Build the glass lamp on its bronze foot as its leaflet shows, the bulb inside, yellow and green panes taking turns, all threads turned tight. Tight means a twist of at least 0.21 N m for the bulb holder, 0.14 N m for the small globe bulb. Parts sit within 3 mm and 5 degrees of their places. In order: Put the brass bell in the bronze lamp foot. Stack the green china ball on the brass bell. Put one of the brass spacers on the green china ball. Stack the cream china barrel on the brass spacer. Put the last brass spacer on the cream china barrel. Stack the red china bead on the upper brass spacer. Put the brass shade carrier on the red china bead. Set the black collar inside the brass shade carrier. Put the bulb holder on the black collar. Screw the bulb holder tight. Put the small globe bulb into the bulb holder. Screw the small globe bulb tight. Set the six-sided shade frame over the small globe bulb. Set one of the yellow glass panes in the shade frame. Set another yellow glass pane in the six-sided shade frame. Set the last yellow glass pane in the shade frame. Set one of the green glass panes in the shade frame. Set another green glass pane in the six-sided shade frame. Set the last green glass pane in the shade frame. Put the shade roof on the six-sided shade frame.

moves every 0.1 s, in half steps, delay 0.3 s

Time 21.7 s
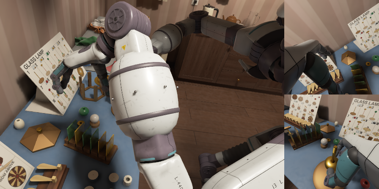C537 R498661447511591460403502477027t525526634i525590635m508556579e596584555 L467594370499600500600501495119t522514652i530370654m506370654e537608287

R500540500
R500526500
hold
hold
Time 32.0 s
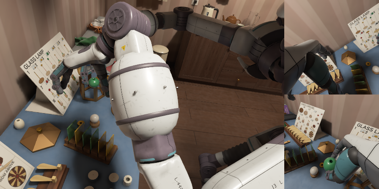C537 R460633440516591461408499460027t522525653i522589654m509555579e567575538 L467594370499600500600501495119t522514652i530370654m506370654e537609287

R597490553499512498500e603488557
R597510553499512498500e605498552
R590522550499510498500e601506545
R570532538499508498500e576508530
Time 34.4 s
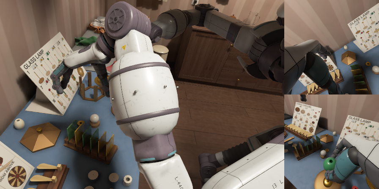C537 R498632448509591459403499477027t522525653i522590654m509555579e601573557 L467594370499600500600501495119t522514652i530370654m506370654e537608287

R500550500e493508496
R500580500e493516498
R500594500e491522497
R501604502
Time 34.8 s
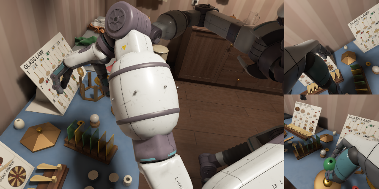C537 R498635448509591459403499477028t521525653i522590654m509556579e601573557 L467594370499600500600501495119t522514652i530370654m506370654e537608287

R499602502
R501592502
R500580500
R500556500
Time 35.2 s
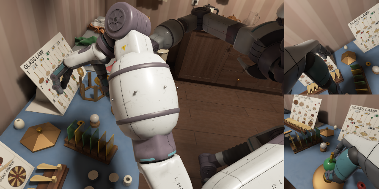C537 R498653448509591459403499477028t521525653i522590654m509556579e598578556 L467594370499600500600501495119t522514652i530370654m506370654e537609287

R500534500e493508496
R500512500
hold
hold
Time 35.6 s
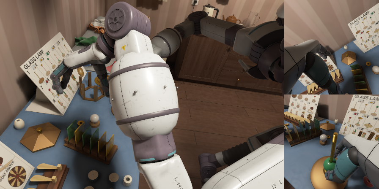C537 R498668448509591459403499477028t521525653i522589654m509556579e596584555 L467594370499600500600501495119t522514652i530370654m506370654e537609287

hold
R500500500t501514498i502486498
Rt500501500i500500501
Rt500499500i500501500
hold
Rt500499500i500500499
Ri500501500
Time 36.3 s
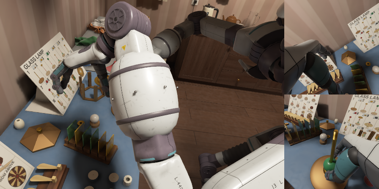C537 R498669448509591459403499477030t521523653i522591655m509556579e596584554 L467594370499600500600501495119t522514652i530370654m506370654e537609287

Rt500497500i499504500
Rt500497500
Ri500502500
Rt500499500m500499506
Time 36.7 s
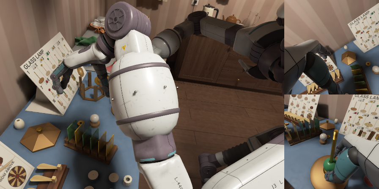C537 R498669448509591459403499477032t521521653i522592655m509556579e596584554 L467594370499600500600501495119t522514652i530370654m506370654e537609287

Rt500501500m500500507
Rm500500507
Ri499500500m500500507
Rm500499506
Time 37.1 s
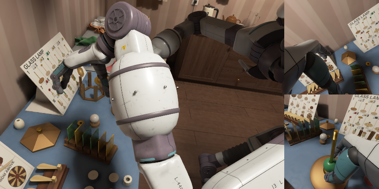C537 R498669448509591459403499477036t521519653i522595655m509555582e595584554 L467594370499600500600501495119t522514652i530370654m506370654e537609287

R498494507m500499505
R494484521m500500502
R490472536m500500501
R489466547
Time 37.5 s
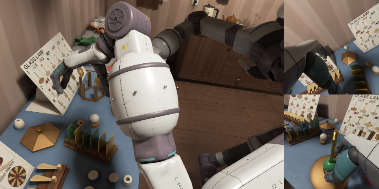C537 R498669448509591459403499477035t521520653i521595655m509555591e595584554 L467594370499600500600501495119t522514652i530370654m506370654e537609287

R491466547
R491470538
R495480525
hold
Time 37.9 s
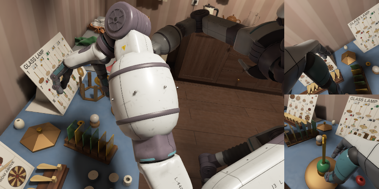C537 R496663456509591459403499477034t521520653i521595655m509554592e599581556 L467594370499600500600501495119t522514652i530370654m506370654e537609287

R499498502
hold
hold
Ri500501500
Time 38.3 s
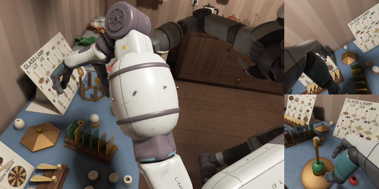C537 R495660460509591459403499477034t521520653i521595655m509554592e602580557 L467594370499600500600501495119t522514652i530370654m506370654e537609287

Rt500496501i500505501
Rt500486502i499516502
Rt500476500i500522500
Rt501474498i501526497
Rt501480497
hold
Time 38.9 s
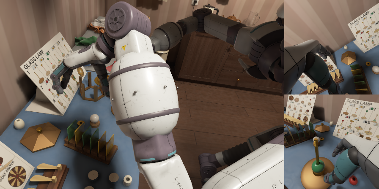C537 R495660460509591459403499477050t521510655i520608657m509554592e602580557 L467594370499600500600501495119t522514652i530370654m506370654e537609287

Rt500496499
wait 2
R505506524t500502501i500492502
R508512550501498502500t500506502i500488502e531492512
R516520581499496502500t500509501i500487501
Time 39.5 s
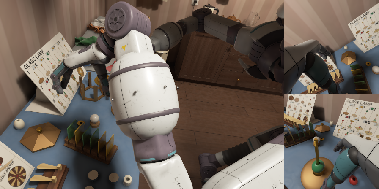C537 R495660460509591459403499477085t522486652i522629653m509554592e602580557 L467594370499600500600501495119t522514652i530370654m506370654e537609287

R518524597499494502500t500511501i500489500
R522528610499494502500t500510500i500490500
R518528611499494502500t499510500i499490499
R521528613499494502500t500510500i500490493
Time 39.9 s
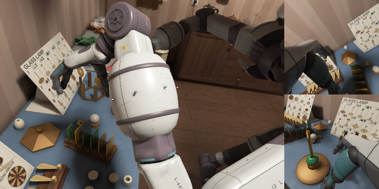C537 R497663471509591459403498475070t522494654i522615655m509554592e607579559 L467594370499600500600501495119t522514652i530370654m506370654e537609287

R520528611501492502500t500510499i501490487
R521528613501492502500t500509495i503491483e533494507
R520528609499492502500t501510489i503492488
R520528609499494504500t502510484i501497494
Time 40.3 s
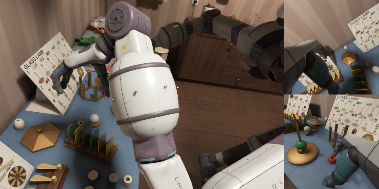C537 R502668494509590458404496471050t521507654i522600650m509554592e619580562 L467594370499600500600501495119t522514652i530370654m506370654e537609287

R520528603501494502500t502509485i500497499
R517522585501496502500t501504491
R511514559500496500500t500504496i500499500
R505508530t500499502i500499499
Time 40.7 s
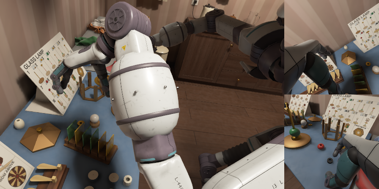C537 R506674515509590458406494466031t524521640i525591635m509554592e625580563 L467594370499600500600501495119t522514652i530370654m506370654e537609287

R501502510t500501502i501497499m500500499
Rt500499499i500501500m500500501
Rt500499499i500501500m500500501
Rt500502499i500498500m500500499
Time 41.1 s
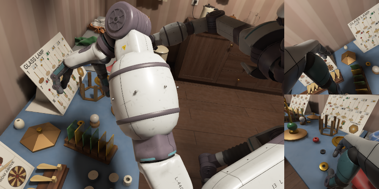C537 R508676526510590458407493464027t524524635i525589635m509554592e627581564 L467594370499600500600501495119t522514652i530370654m506370654e537609287

R503508495t501505499i501494498m500499496
R508520483t501507499i501493498
R512532471t500500499i499503501m500500502
R513538465
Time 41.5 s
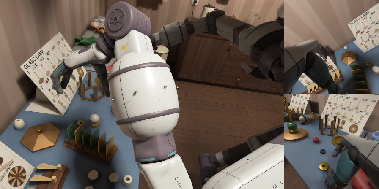C537 R508676526510590458407493464025t524525634i525588635m509554592e627581564 L467594370499600500600501495119t522514652i530370654m506370654e537609287

R512538471
R508534483t500499500i500502500
R503524495
hold
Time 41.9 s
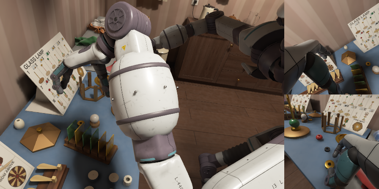C537 R510683520510590458407494464024t524527633i525588635m509554593e626582563 L467594370499600500600501495119t522514652i530370654m506370654e537609287

hold
R501508498
Rt498499502
Rt498500502i500498500
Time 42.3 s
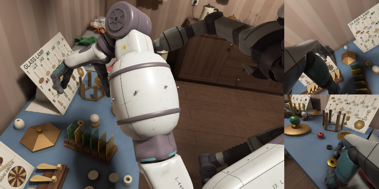C537 R511686519510591459407494464024t525527632i525590635m509554593e625583563 L467594370499600500600501495119t522514652i530370654m506370654e537609287

Rt499504501i501495500
hold
Rt499504501i500495500
Ri500495500
Rt499503501i500495500
Rt499503501i501495500
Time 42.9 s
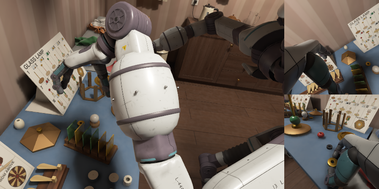C537 R511686519510591459407494464020t525529632i526586635m509554593e625583563 L467594370499600500600501495119t522514652i530370654m506370654e537609287

Rt499501500i500498499
Rt499502500i500497499m500500498
Rt499504499i501496498m500500497
Rm500500497
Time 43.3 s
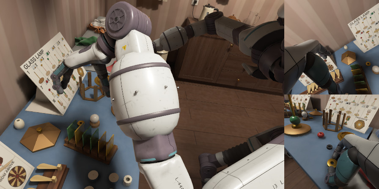C537 R511686519510591459407494464016t526531633i526581635m509554593e625583563 L467594370499600500600501495119t522514652i530370654m506370654e537609287

Rm500500497
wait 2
R497496497
R496484495
R495464483501502502500
R494448466501506502500m500500499
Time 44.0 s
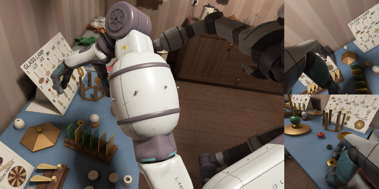C537 R511686519510591459407494464015t526533633i526581635m509554588e626583563 L467594370499600500600501495119t522514652i530370654m506370654e537609287

R489436443500510500500i501494498m500500498
R485434423498512501500t500503499m500500497
R482432411498514501500t500504499i501493498
R482432411498514501500t500505498i501492498e496482501
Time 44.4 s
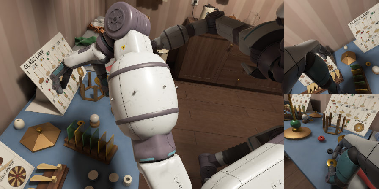C537 R510680516509591459406493466014t525533633i526581635m509554588e628581564 L467594370499600500600501495119t522514652i530370654m506370654e537609287

R482430411500514500500t500507497i501491497
R482430411500514500500
R484434411500514500500t500508497i501490496m500500499
R484434411498514501500t501509496
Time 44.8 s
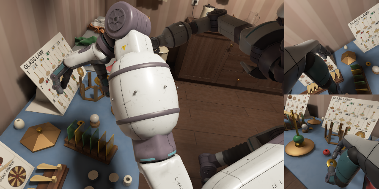C537 R507667500505590458404493474014t525533634i526580636m509554585e629578564 L467594370499600500600501495119t522514652i530370654m506370654e537609287

R482432411498514501500
R482432411498514501500t501510496i502489495m500500499
R482434411500514500500e449492490
R485436415500514500500t500511495i502488494m500501499e447488489
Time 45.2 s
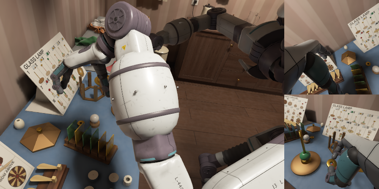C537 R503653482500591458402493484014t525533634i526580636m509554585e625576564 L467594370499600500600501495119t522514652i530370654m506370654e537608287

R488448433500510500500
R493464454500508500500t501512495i503487494m500500498
R495484476
Rt501513494i502485493m500500498
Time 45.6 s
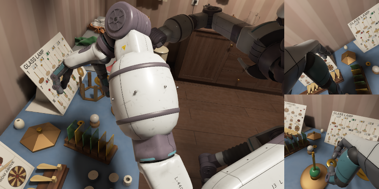C537 R499639464496591458400493494014t525533634i526580636m509555584e615575562 L467594370499600500600500495119t522514652i530370654m506370654e537609287

hold
Rt501514494
Rt501515493i503484492m500500499
R501498489501500498500
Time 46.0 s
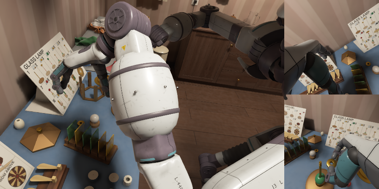C537 R498635458494591458400493498014t525533634i526580636m509555581e611575561 L467594370499600500600501495119t522514652i530370654m506370654e537609287

R500496471503500497500
R501496454505500496500t501516493i503483492m500501499
R499498448507500496500
R500504458507500496500
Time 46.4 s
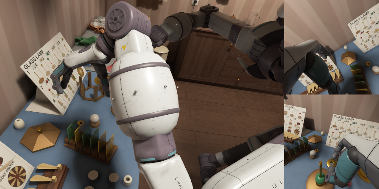C537 R498635457495591458400494498014t525533634i526580636m509555580e610575560 L467594370499600500600501495119t522514652i530370654m506370654e537609287

R499510477
R502518493
R502518499
R500516500
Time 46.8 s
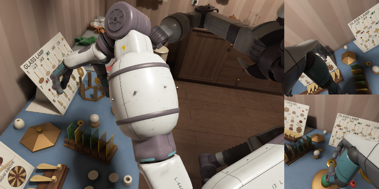C537 R498635448497593462400496498014t525533634i526580636m509556579e601575557 L467594370499600500600501495119t522514652i530370654m506370654e537609287

hold
hold
hold
hold
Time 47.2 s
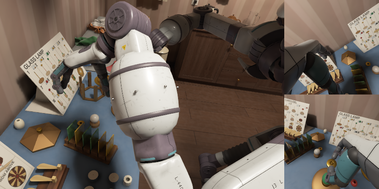C537 R498638448497593462400496498014t525533634i526580636m509556579e600577557 L467594370499600500600501495119t522514652i530370654m506370654e537609287

R500522500
R500550500e495512497
R500580500e493522496
R501594502e492530494
R501592502e489534491
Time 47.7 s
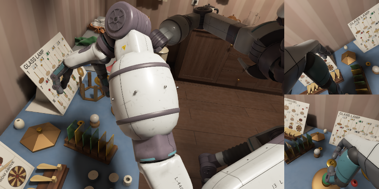C537 R498639448497593462400496498014t525533634i526580636m509556579e600577557 L467594370499600500600501495119t522514652i530370654m506370654e537609287

R500578500e492530494
R500556500e492522494
R502534499
R500514500
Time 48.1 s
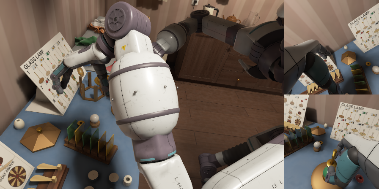C537 R498656448498593462400497497014t525533634i526580636m509556579e598582556 L467594370499600500600501495119t522514652i530370654m506370654e537609287

hold
hold
hold
Lm500501500
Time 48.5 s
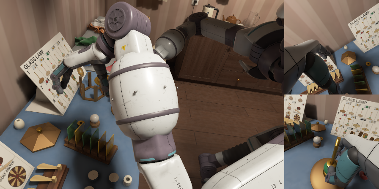C537 R498665448497593462400496497014t525533634i526580636m509556579e597586555 L467594370499600500600501495119t522514652i530370654m506370654e537609287

Li498500500m500518500
Li495500500m501556481
Li493500499m502566457
Rt502517492m500500499 Li494500499m502549444
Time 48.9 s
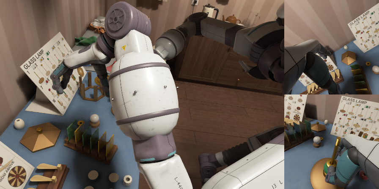C537 R498665448497593462400496498014t525533634i526580636m509556579e597586555 L467594370499600500600501495119t522514652i530370654m506370654e537609287

Lm502520460
hold
Lm500501494
hold
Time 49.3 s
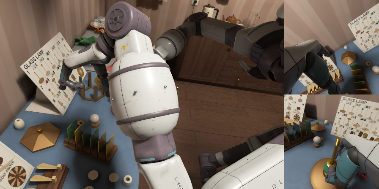C537 R498665448497593462400496498014t525533634i526580636m509556579e597586555 L467594370499600500600501495088t522514652i523371653m508441612e537609287

Rt502515494i503485492 Lt500499500i500505501
Rt500507497i501493497 L487512504502498499500t500496501i500511502e502494493
Rt500499500i500500501 L469526507504492501500t500493501i500513501e503488489
Ri500501500 L445546512509486502500t500491501i500512501e501498498
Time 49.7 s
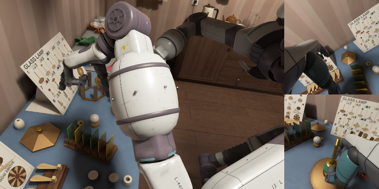C537 R498665448497593462400496498014t525533634i526580636m509556579e597586555 L467594370499600500600501495085t522514652i522371653m508446593e537609287

L428562519511484503500t500490500i500511500e499520517
Rt500498500i500502500 L418574524513482502500t500490500i500511500e497536532
Rt500497500i500503500 L411576524513480502500t500490500i500511500e497538538
R500492513t500497500i499505500m500499502 L411576524516478504500t500489500i500510500e495536541
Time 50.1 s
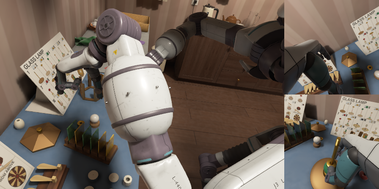C537 R498665448497593462400496498015t525533634i526580637m509556579e597585555 L459600372499600504600501501068t522505653i522387654m508446593e537607286

R500478529t499499500i499504499m500499507 L413576524514480504500t500489500i500506500
R499466546t499501500m500500507 L415576523514480506500t500489500i500505500
R498458555i500500499m500500508 L416576525512480507500t500489500i500504500
R499456567m500500507 L415578523512478507500t500497500i500506500m500500499
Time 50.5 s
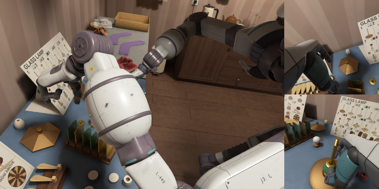C537 R498664449497593463400496498020t525529634i525585637m509555580e597585555 L441615377498599513599500515048t522491653i522401654m508446593e536614294

R499454575t500501499m500499506 L414576526512478507500t500501500i499500500m501500500e493522554
R502454585 L414576526513478509500t499500500i499500500e491518555
R502452591 L414576526513480509500t500497500i500502500m500500501
R505454594 L416576525513480509500t501487499i502513499m500500498
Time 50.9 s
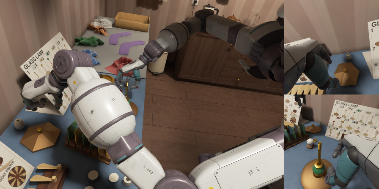C537 R498656461497593463400496498019t524531634i525586635m509555590e606580559 L424629382494597522596500528035t522482653i522406654m508446592e534619305

R503454595 L416576525513478509500t500498500i500499500m499500500
R503462580 L416576525514478511500t500501500
R503472558 L418574524512480511500
R501484531 L431564521509482508500
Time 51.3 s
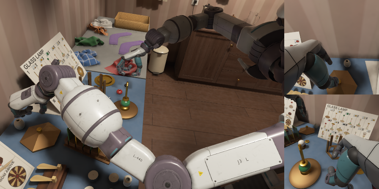C537 R499646479497593463400496498018t525531633i525586635m509554592e619576563 L406644388487595529591500541026t522475653i522413654m509446592e532622317

R500492513 L448546515506486507500
L469526509504490505500
hold
hold
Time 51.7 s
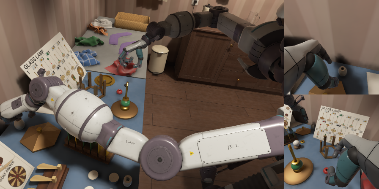C537 R499641490498593462400496497018t525531633i525586635m509554592e627574564 L391658392479592534585500552033t522479653i522405655m508446593e529620334

hold
L500502500501500502500
hold
hold
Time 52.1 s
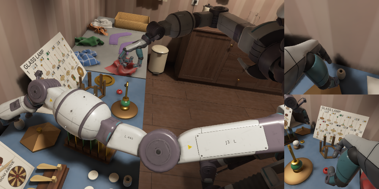C537 R499641490498593462400496497018t525531633i525586635m509554592e627574564 L388660393477591535584501555033t522479653i522405655m508446593e528619339

L489512514
L479526527
L475536537
L478538532
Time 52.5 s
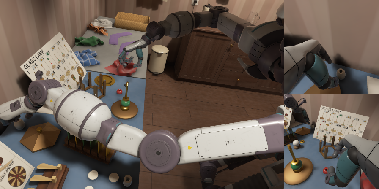C537 R499641490498593462400497497018t525531633i525586635m509554592e627574564 L388660393476591535584501555033t522479653i522405655m508446593e528619338

L487540519
L494536508
L500536500
L500532500e499492511
